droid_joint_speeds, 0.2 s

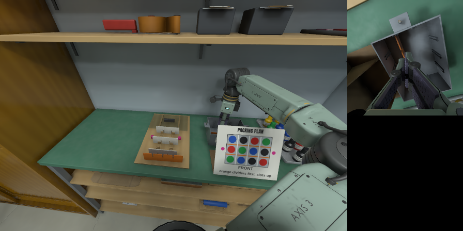R joints 65 110 -87 85 -71 94 -47, 748 -190 116, 0 0 -100, 93 -36 0, 0. Torso joints 603. Base. Camera 243 9 528, 80 9 -60, 11 -99 0

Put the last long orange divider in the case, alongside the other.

[-0.05, 0.06, -0.06, -0.03, 0.07, -0.04, 0.73, 1.00, 0.000, 0.000, 0.000, 0.00]
